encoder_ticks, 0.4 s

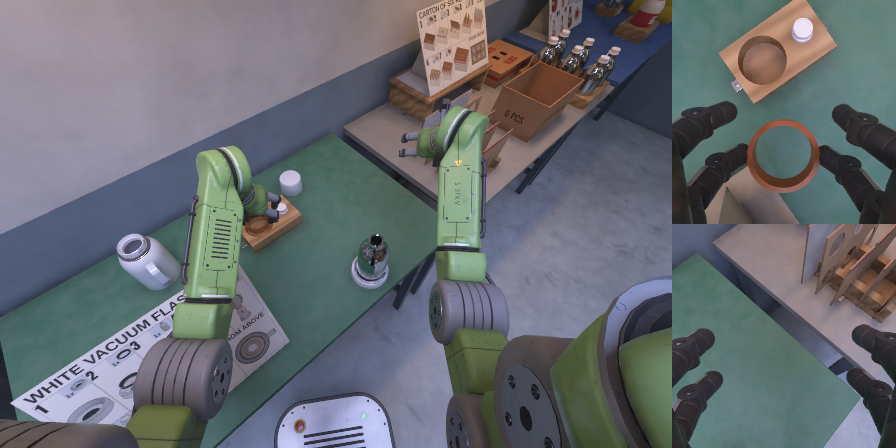R joints 12 -6 69 55 153 90 -117, 675 -326 314, 67 -15 -73, -21 -98 0, 100, tips 19 -58 146, 18 58 147, -18 58 146, -18 -58 146. L joints -10 -19 84 48 140 112 -120, 574 125 245, 36 -1 -93, -5 -100 -1, 69, tips 18 42 147, 18 -42 146, -18 -33 147, -18 33 147. Torso joints 827. Base. Camera 105 -10 843, 57 -8 -82, -14 -99 0
2187,1982,2837,2677,3794,3071,720,100,19,-58,146,18,58,147,-18,58,146,-18,-58,146,1936,1829,3006,2591,3646,3323,677,69,18,42,147,18,-42,146,-18,-33,147,-18,33,147,827,0,0,2048

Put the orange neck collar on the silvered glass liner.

2187,1981,2837,2677,3794,3071,719,100,19,-58,146,18,57,146,-18,58,146,-18,-58,146,1814,1882,2966,2567,3667,3305,675,69,18,43,147,18,-43,146,-18,-17,144,-18,17,144,827,0,0,2048
